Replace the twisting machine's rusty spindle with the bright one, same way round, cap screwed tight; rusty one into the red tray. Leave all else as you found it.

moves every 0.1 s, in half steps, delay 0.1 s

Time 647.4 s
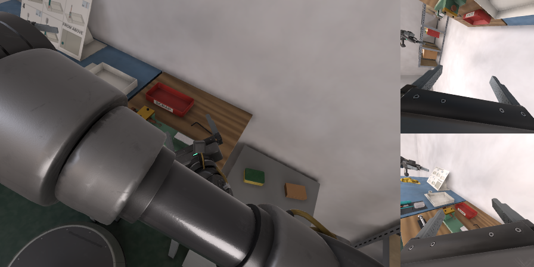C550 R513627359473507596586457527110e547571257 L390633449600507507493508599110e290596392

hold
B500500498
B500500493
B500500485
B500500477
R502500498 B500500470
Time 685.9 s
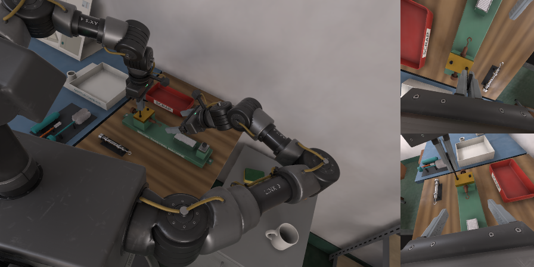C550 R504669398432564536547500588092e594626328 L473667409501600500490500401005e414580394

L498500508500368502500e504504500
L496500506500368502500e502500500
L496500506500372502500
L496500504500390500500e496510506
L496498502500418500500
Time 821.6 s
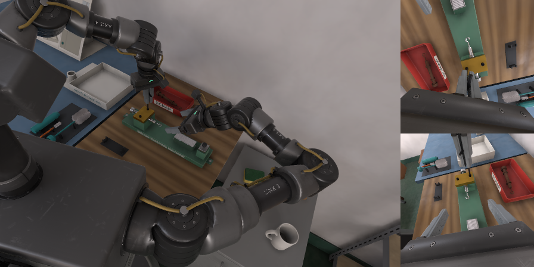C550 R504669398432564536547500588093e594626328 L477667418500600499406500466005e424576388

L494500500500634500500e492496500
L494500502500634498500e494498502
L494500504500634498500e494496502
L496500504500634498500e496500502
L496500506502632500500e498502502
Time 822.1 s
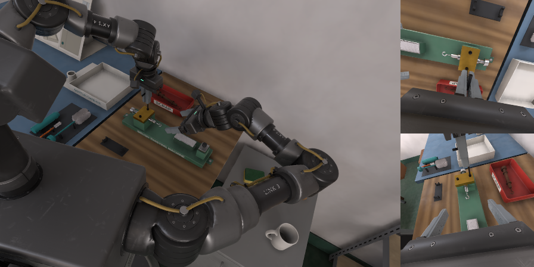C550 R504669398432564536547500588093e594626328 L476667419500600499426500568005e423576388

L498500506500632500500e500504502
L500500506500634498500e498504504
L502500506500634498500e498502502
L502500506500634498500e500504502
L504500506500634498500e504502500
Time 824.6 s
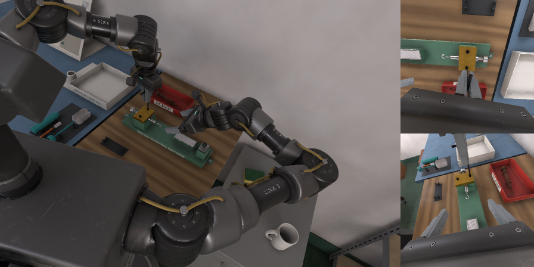C550 R504669398432564536547500588093e594626328 L476666418500600499410500544005e421583392

L506500500500368500500e506500498
L506498500500368500500e508498496
L506500502498368500500e506502498
L506500502498368500500e506502498
L504500504498368500500e508502498
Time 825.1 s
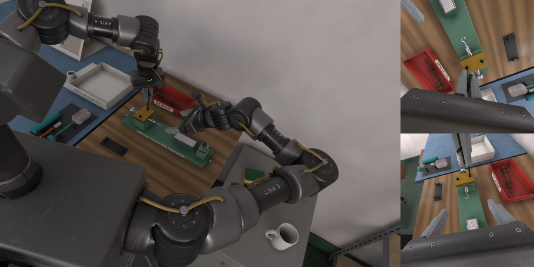C550 R504670398432564536547500588093e594626328 L478666419501600499419500441005e422583392

L504500504500368502500e508502496
L502498506500368502500e504504498
L500498506500368500500e502502500
L498500508500370500500e498502502
L496500508500372500500e500502502
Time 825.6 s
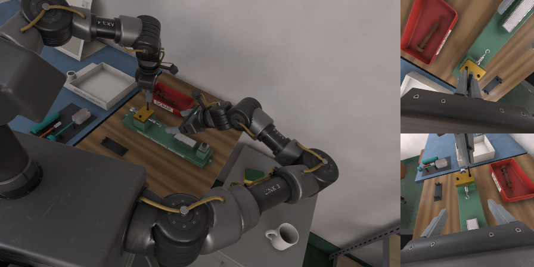C550 R504670398432564536547500588093e594626328 L478666420501600500513500401005e423583391

L498500504500388500500e500498500
L498500502500414500500
L498500500500448500500
hold
hold
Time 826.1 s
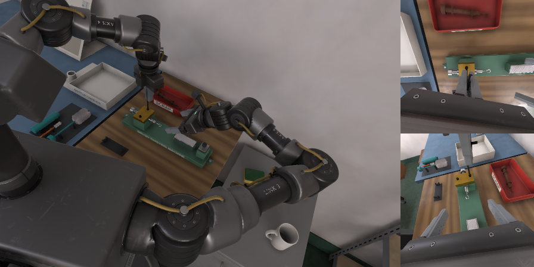C550 R504670398432564536547500588093e594626328 L478666421501600500575500434005e423584392

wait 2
L500500500
L500502502500502500500
L502506500500514500500
L502508498500530500500
L502506496500552500500
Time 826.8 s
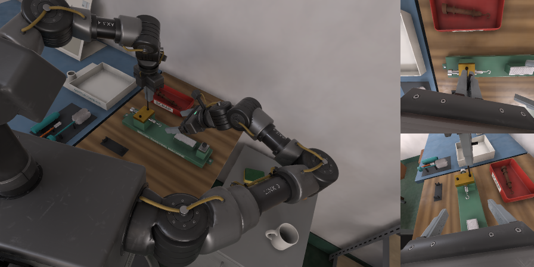C550 R504670398432564536547500588093e594626328 L478667421500600500570500428005e424584392

L502502496500574500500e504480488
L502500496500600500500
L502500494500620500500
L500500494500628500500
L498500494502632500500
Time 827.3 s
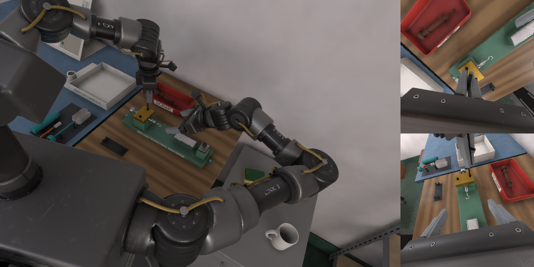C550 R504669398432564536547500588093e594626328 L478667420501600499497499400005e425579389

L498500494502632500500e498486494
L496500494502632500500e498494500
L494500496500632500500e496498502
L494500498500632500500e494496502
L494500498500634500500e494498502
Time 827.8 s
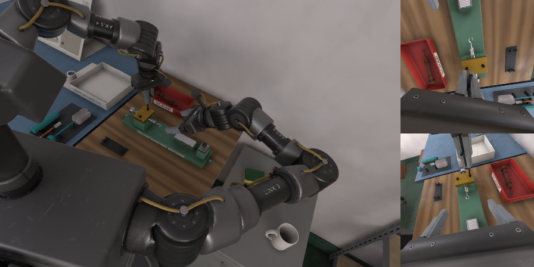C550 R504670398432564536547500588093e594626328 L478668418500600499410500456005e424577388

L494500500500634500500e496498500
L494500502500634500500e496496500
L494500504500632500500e494496500
L494500504502634500500e496498502
L496500506502634498500e494500502
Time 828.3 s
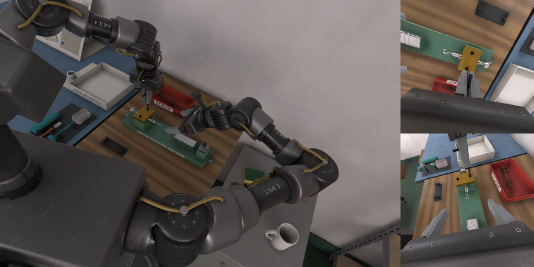C550 R504669398432564536547500588093e594626328 L476668418499600499419500559005e423576388

L498500506500634498500e496500502
L498500508500634498500e500498500
L500500508500634500500e500504502
L502500506500634500500e502504500
L504500506500634500500e500504500
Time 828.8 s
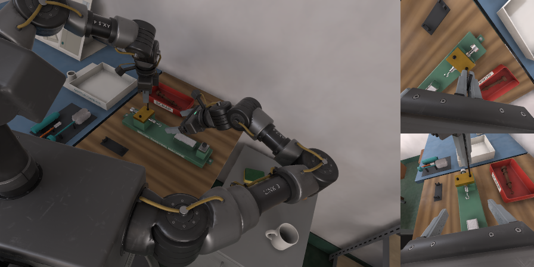C550 R504670398432564536547500588093e594626328 L475668420499600500515500599005e423577388

L504500506500634498500e500504502
L506500504500634498500
L506500504500628498500
L506500502500610500500
L504498500500582500500
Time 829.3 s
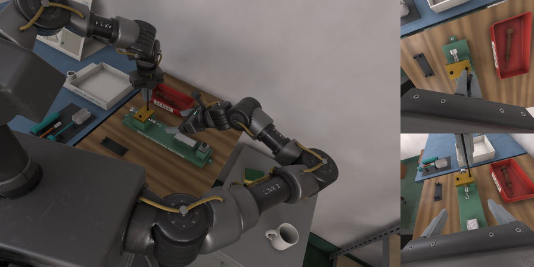C550 R504669398433564536547500588093e594626328 L476668421500600501593500537005e425575386

L502494500500538500500
L500490500500496500500
L498488498500450498500
L496492498500418498500
L494498498498392500500
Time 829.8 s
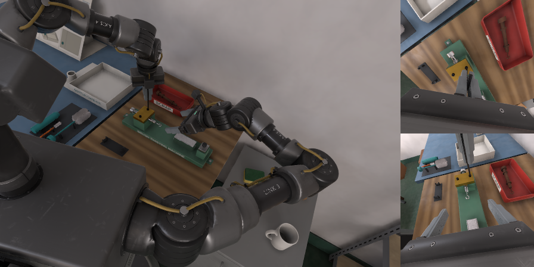C550 R504669398432564536547500588093e594626328 L476666421500600501589499546005e424574387

L494502498498378500500
L496502496500368500500
L496500492500368502500
L498498492500370502500
L500498492500368500500
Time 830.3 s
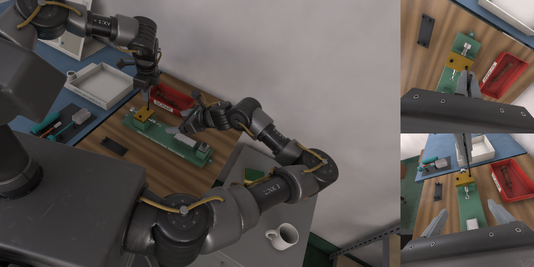C550 R504669398432564536547500588093e594626328 L476666420499600500506500600005e422580391

L500502494500370500500e496516510
L502500494500370500500e498502502
L502500494500368502500e502496496
L506498494500368500500e502502500
L506500496500368500500e504504500
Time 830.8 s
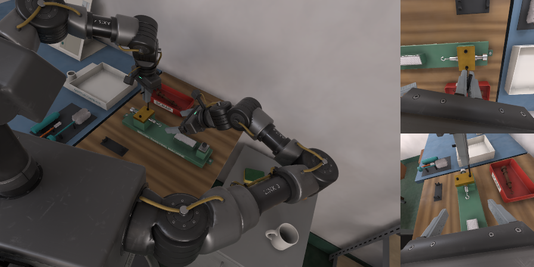C550 R504669398432564536547500588093e594626328 L476666418500600500415500553005e422582392

L506500498500368500500e504502498
L504500500500368500500e506498496
L506498500500368500500e506502498
L506500502500368500500e506502498
L506500502500368500500e508504498
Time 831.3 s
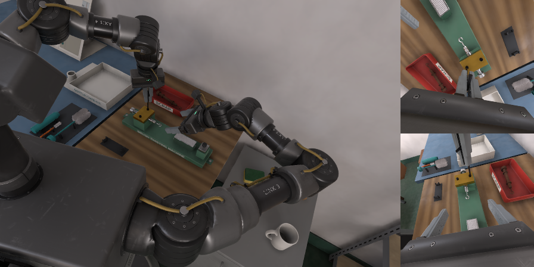C550 R504669398432564536547500588093e594626328 L478666418500600500413500451005e423583392

L504500506500368500500e506500498
L502498506500368500500e504504500
L500500506500368500500e502502500
L500500504500368500500e504502498
L500500506500366500500e504500498
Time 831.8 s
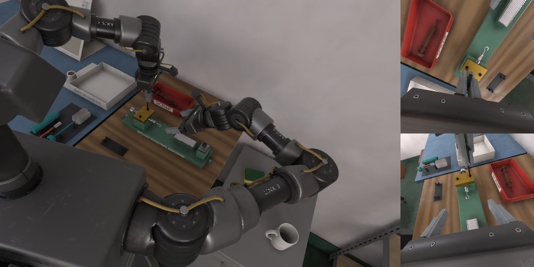C550 R504670398432564536547500588093e594626328 L478666420500600500502500400005e424583391

L498498506500372500500e502502500
L498500506500388500500e502502500
L498500504500414500500e498500500
L498500502500450500500
hold
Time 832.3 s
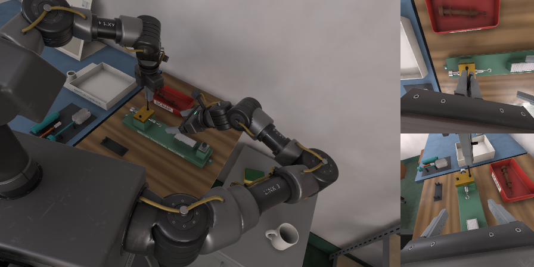C550 R504670398432564536547500588093e594626328 L478666421500600500574500433005e424584391

L498500500500494500500
hold
hold
hold
L502500498
L502504498500504498500
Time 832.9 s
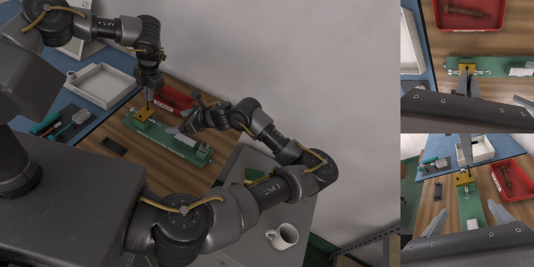C550 R504670398432564536547500588093e594626328 L478666421500600500576500435005e424584391

L502506498500516498500
L500508498500530498500
L500506498500550500500
L502504496500572500500
L502500494500598500500e510472484
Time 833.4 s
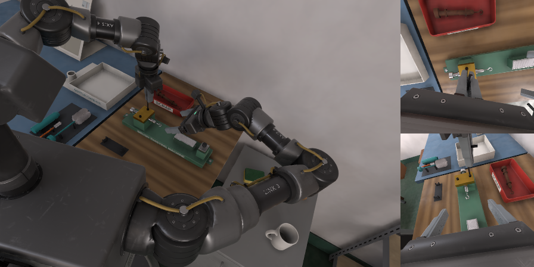C550 R504670398432564536547500588093e594626328 L478668421501600500553500415005e424583391

L502500494500616500500
L500500492500628500500
L500500492500630500500e504484490
L498500494500632500500e500492496
L498500494500630500500e498498500
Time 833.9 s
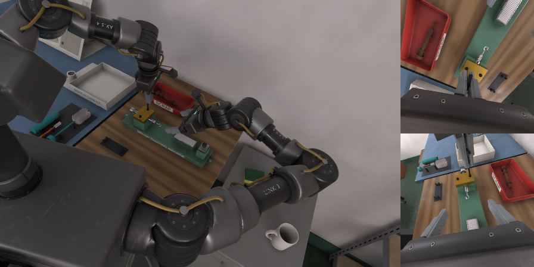C550 R504670398432564536547500588093e594626328 L478668419500600499456500410005e425578388

L496500496500630498500e492496502
L494500496502630498500e494496502
L494500498500632498500e494494500
L494500500502630500500e496496500
L494500502500632500500e496498502
